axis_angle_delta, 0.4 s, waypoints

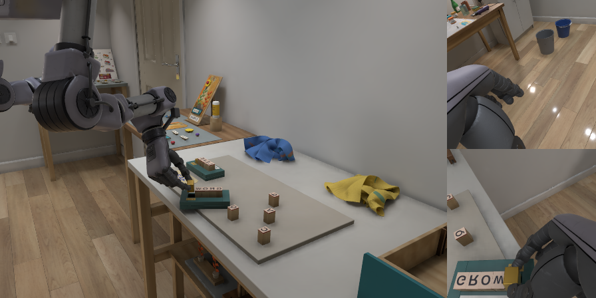R 162 -348 70, 42 -51 -75, -91 -24 -34, 6, tips 15 32 124, 22 62 125, 5 45 63, -12 43 56, -28 40 51. L 318 350 175, 29 9 -95, 44 -90 5, 96, tips 15 12 123, 26 -105 124, 5 -106 125, -16 -106 122, -40 -102 103. Base. Camera -553 -830 458, 84 44 -32, 46 -89 0

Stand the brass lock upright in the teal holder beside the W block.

right position: 0.1 -0.2 -0.9; rotation: 0.42 -0.83 0.36 0.1; gripper: 0.0; thumb: 0.5 2.3 -0.9; index: -0.2 -2.4 -1.0; middle: 0.0 0.0 0.0; ring: 0.0 0.0 0.0; little: 0.0 0.0 0.0
left position: 0.0 0.0 0.0
base: 0.0 0.0 0.0
